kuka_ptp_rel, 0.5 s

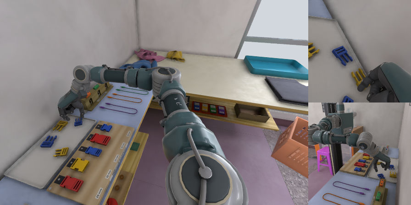R joints 82 60 -83 78 108 -57 -37, 618 -283 56, 1 2 -100, 67 75 2, 26, tips 15 18 124, 15 76 126, 6 43 74, -10 40 66, -21 39 60. Torso joints 579. Camera 94 -79 509, 36 -67 -65, -88 -47 0

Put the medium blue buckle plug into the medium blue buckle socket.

PTP_REL {A1 -1.50, A2 -0.30, A3 -0.22, A4 -0.25, A5 -0.42, A6 0.96, A7 -0.93}
